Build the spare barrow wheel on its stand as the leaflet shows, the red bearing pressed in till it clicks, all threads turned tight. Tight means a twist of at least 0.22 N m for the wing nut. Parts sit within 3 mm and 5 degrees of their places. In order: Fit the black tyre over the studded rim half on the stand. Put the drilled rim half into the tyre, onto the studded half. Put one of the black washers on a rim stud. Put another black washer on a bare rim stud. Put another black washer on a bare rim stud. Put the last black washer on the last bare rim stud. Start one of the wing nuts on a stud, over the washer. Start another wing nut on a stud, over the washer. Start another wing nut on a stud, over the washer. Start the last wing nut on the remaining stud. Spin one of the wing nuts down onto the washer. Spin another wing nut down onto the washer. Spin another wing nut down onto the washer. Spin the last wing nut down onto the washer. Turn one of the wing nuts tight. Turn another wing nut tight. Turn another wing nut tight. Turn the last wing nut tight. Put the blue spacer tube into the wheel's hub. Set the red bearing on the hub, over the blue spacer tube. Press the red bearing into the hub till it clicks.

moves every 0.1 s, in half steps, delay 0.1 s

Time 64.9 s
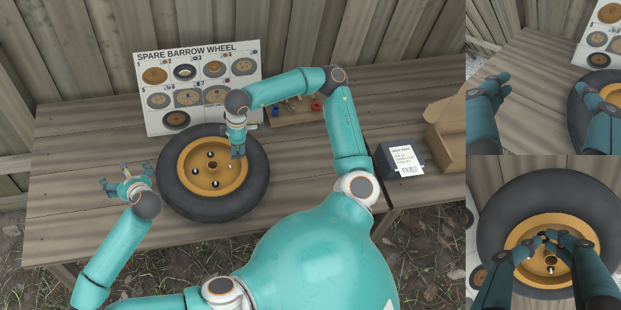C556 R502778437500600500519500402004t500489645i512511647m488509647e570727467 L426759407457557570585500552104t500562645i512440647m488440647e416753305

R487512490
R497510497
hold
hold
hold
R500520500
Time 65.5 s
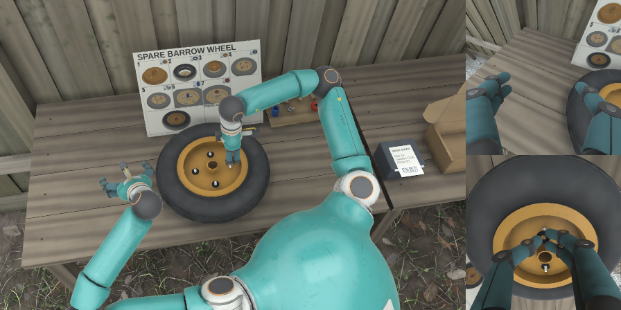C556 R500780435500600500520500402004t500489645i512511647m488509647e568728467 L427759407457557570585500552104t500562645i512440647m488440647e416753305

R499536499
R500534497
R500524497
R500518500
R500516500
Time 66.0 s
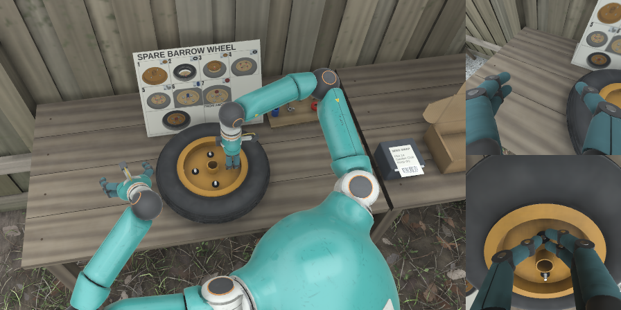C556 R500787435500600500520500402004t500489645i512511647m488509647e567732468 L427759407457557570585500552104t500562645i512440647m488440647e416753305

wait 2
R500500500
hold
R500502500
Rt500506497i500495498m500496498
R500504500t500497499i500502499m500504499
R500506500t500491500i500507500m500509500
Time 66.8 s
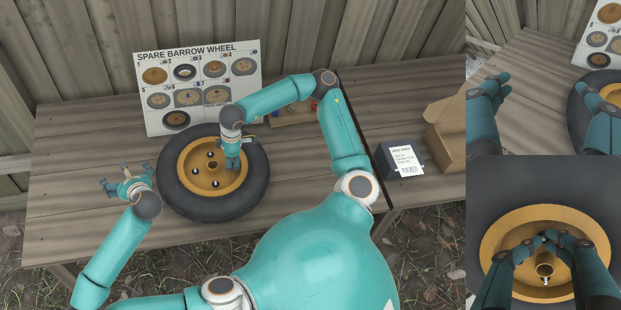C556 R500788435500600500520500402004t500489645i512511647m488509647e567732469 L427759407457557570585500552104t500562645i512440647m488440647e416753305

R500502500t500490501i500508500m500510501
R500482500m500508501
R503458503
R514448514500502500500t500499500m500501500
R530452533500506500500
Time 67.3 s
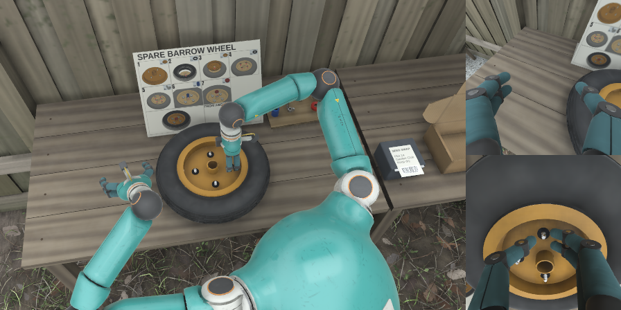C556 R501783435500600500520500402022t500480646i512519647m488519647e569730468 L427759407457557570585500552104t500562645i512440647m488440647e416752305

R555470561500510500500
R576488582500512500500e598500510
R586498592500514500500e607506506
R589498592501514499500e603510499
R589502592501514499500e598514493
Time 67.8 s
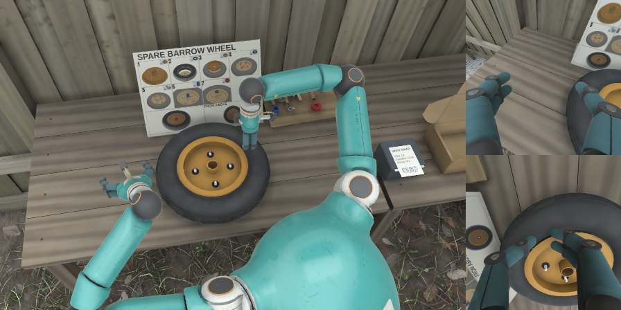C556 R519778455499600500509500400022t500480646i512519647m488519647e594730470 L427759407457557570585500552104t500562645i512440647m488440647e416753305

R586504592500516500500e588516489
R586508592500516500500e582512483
R586514592501514499500e572514482
R585518590501514499500e565514480
R585520590501514499500e554510480
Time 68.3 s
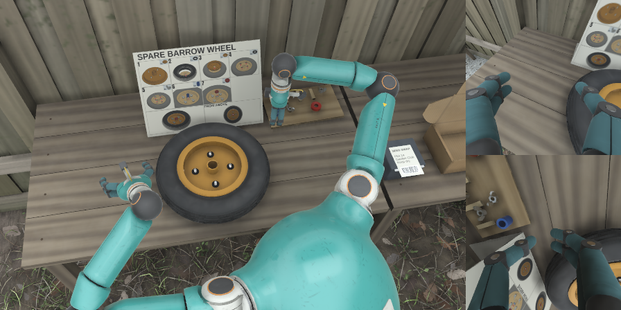C556 R542780480500600500495500400022t500480646i512519647m488519647e616734465 L427759407457557570585500552104t500562645i512440647m488440647e416753305

R585520590501514499500e544508482
R585520590500514500500e535508484
R585520590500516500500
R585522590501516499500
R585522590501514499500
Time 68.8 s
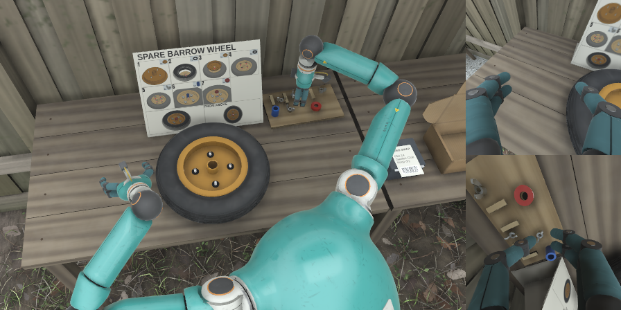C556 R565786505500600499481499402022t500480646i512519647m488519647e625737461 L427759407457557570585500552104t500562645i512440647m488440647e416753305

R583520589503514500500
R578518581503514500500
R565518568501510499500
R542520545501506499500
R521520524501504499500
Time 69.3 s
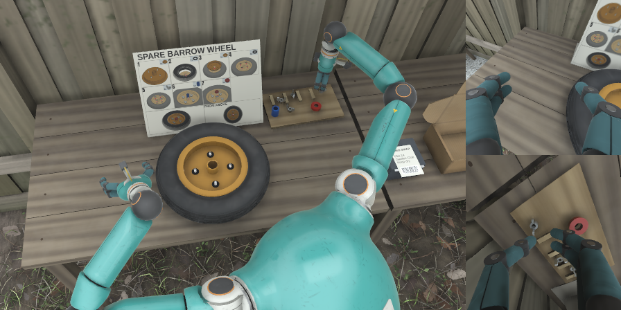C556 R585791526500600499470499405022t500480646i512519647m488519647e624739463 L427759407457557570585500552104t500562645i512440647m488440647e416753305

R508516508
R501510501
hold
hold
hold
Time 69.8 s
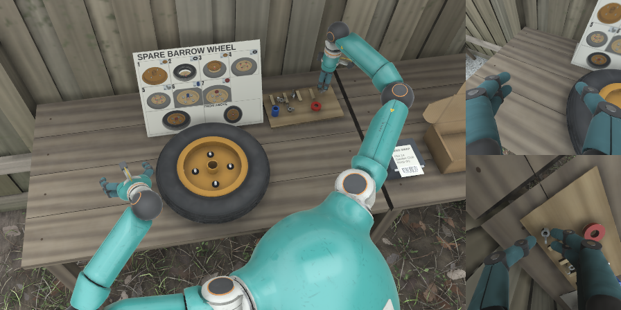C556 R587794528500600500469500405022t500480646i512519647m488519647e624740463 L427759407457557570585500552104t500562645i512440647m488440647e416753305

R497516500
R497534500500502500500
R499540499
R499534499
R500520500
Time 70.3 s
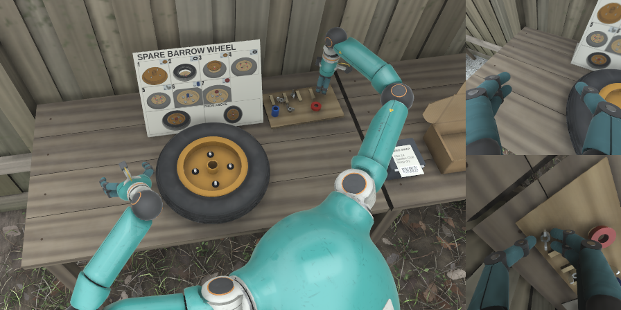C556 R586801528500600500468500405022t500480646i512519647m488519647e624741464 L427759407457557570585500552104t500562645i512440647m488440647e416753305

hold
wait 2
Rt500505500i500495500m500494500
hold
Rt500505500i500495500
Rt500505500i500495500m500494500
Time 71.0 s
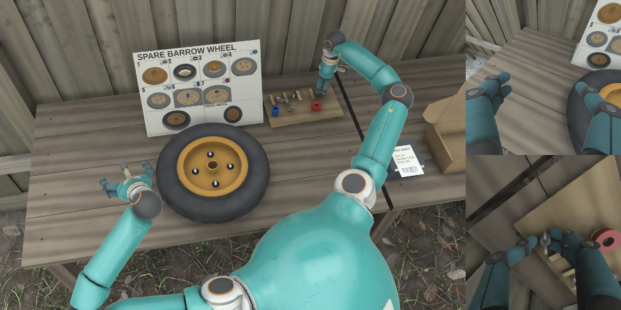C556 R586802528500600500468500405014t500484646i512516647m488515647e624742464 L427759407457557570585500552104t500562645i512440647m488440647e416753305

Rt500505500i500495500m500494500
Rt500503500i500495500m500494500
Rt500500499i500497500m500499499
R500502500t500506497i500496498m500495497
Rt500512495i500494497m500492496
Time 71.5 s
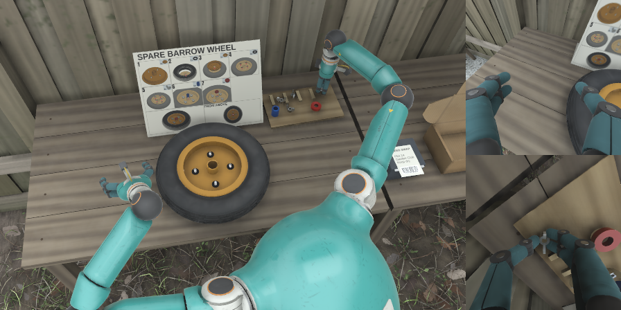C556 R586802528500600500468500405009t500485646i512511647m488512648e624742464 L427759407457557570585500552104t500562645i512440647m488440647e416753305

Rt500515494i500491496m500489496
R500488500
R500468500i500491496m500489496
R492450492500492500500t500508497i500494497m500492497
R476440479500476500500e500480494
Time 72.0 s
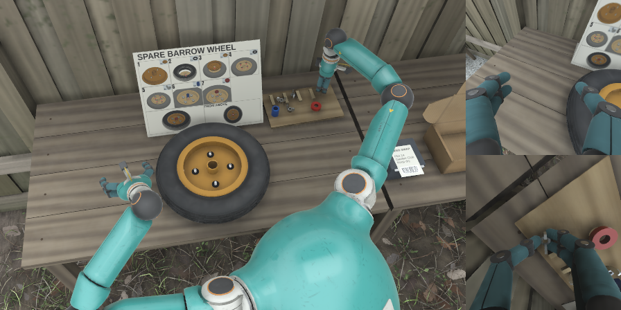C556 R586798528500600500469500405006t500488645i512511647m488511647e624740463 L427759407457557570585500552104t500562645i512440647m488440647e416753305

R449446458500452500500
R421460435500424500500
R405474419500406500500
R400478417500400500500t500509496i500493498
R400478414500400500500t500511495i500492497m500491496
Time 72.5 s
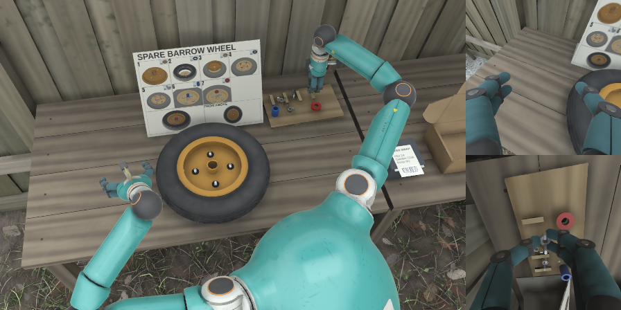C556 R568786512500600501531500405006t500488645i512511646m488511647e623737463 L427759407457557570585500552104t500562645i512440647m488440647e416753305

R398478415499402501500t500512495i500491497m500490496e462488516
R400476414497402500500t500509497i500493498m500492497
R400476414500402500500
R400480414500402500500
R398482415499400501500t500509496
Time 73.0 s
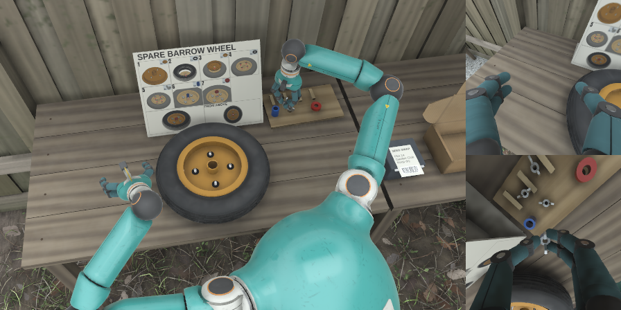C556 R541780488500600501595500468006t500488646i512511647m488511647e609735468 L427759407457557570585500552104t500562645i512440647m488440647e416753305

R398484415499400501500e417494518
R400490414500400500500e408488513
R400494414500400500500
R398498412499400501500
R397500414499400501500
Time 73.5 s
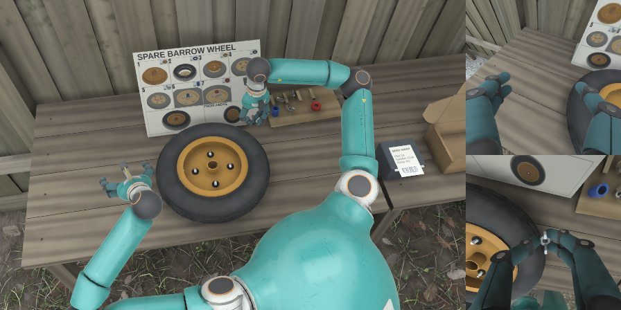C556 R514777464500600500581499559006t500488645i512511647m488511647e583734471 L427759407457557570585500552104t500562645i512440647m488440647e416752305

R400502414500400500500i500493497
R400502414500400500500t500511495i500492496m500491496e390502477
R400500414499400501500t500512495i500491496m500490496e387500466
R404502418500404500500m500489496e391506459
R411502422501410501500i500491496e404506455
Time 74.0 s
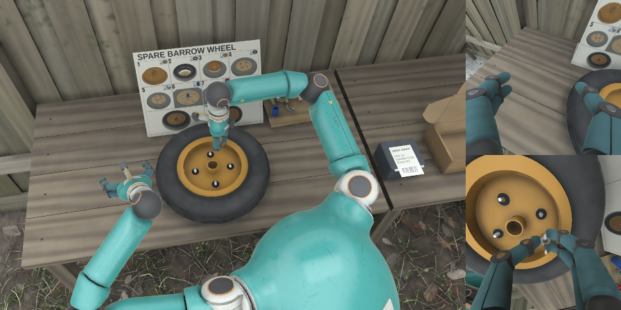C556 R486777441501600500500500600006t500488645i512511646m488511647e552735464 L427759407457557570585500552104t500562645i512440647m488440647e416752305

R431506439500428503500
R456512462499454501500t500510495i500492496m500491496
R479514482499478501500t500509496i500493497m500492497
R493512496500492500500i500494498
R500508500501498501500
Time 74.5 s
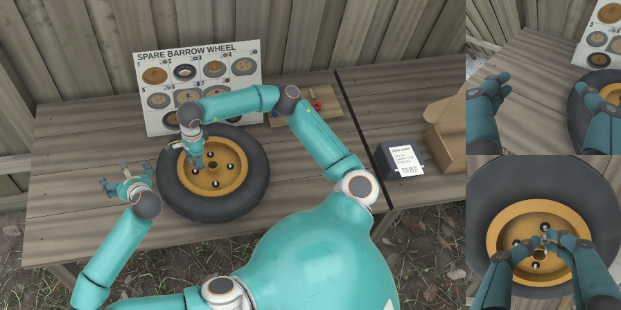C556 R473780429500600500454500589006t500488645i512511646m488511647e540737457 L427759407457557570585500552104t500562645i512440647m488440647e416752305

R500504500
hold
hold
R499514501
R496528501
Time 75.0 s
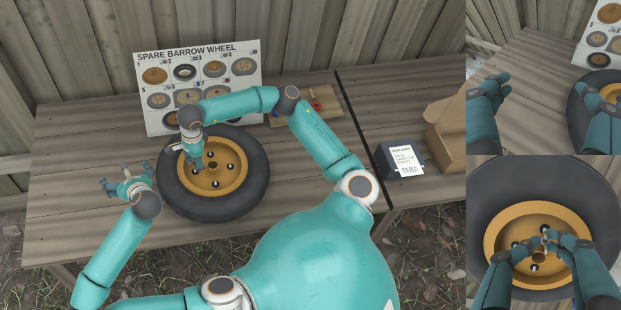C556 R473782429500600500454500589006t500488645i512511646m488511647e540738458 L427759407457557570585500552104t500562645i512440647m488440647e416752305

R496528501
R499520501
R500516500
R500516500
R500518500i500493497
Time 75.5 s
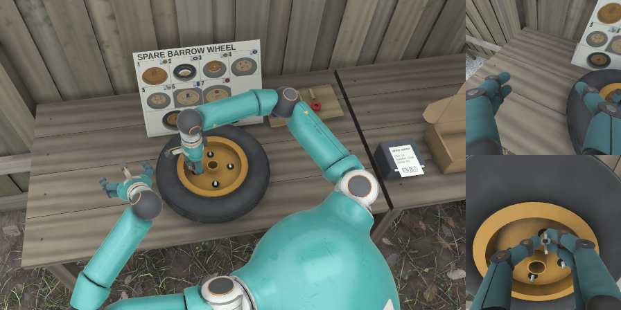C556 R472787429500600500454500589006t500488645i512511647m488511647e540741458 L427759407457557570585500552104t500562645i512440647m488440647e416752305

R500520500500508500500t500510496i500491496m500491496
R499510501500548500500t500511495
R497508500499590499500t500513495m500490496
R496508501499610499500
R497506503500614500500m500489496e500488497
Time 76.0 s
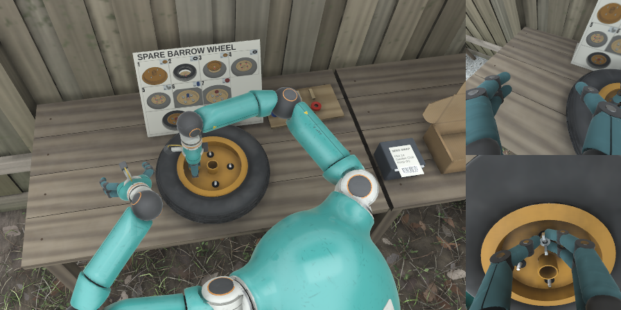C556 R472789429500600500507500600005t500488645i512509645m488511647e540741458 L427759406457557570585500552104t500562645i512440647m488440647e416752305

R497506503500614500500
R499506504500614500500
R499506504500616500500
R500506503499616499500e503484497
R500506503497616500500t500513494i500494498
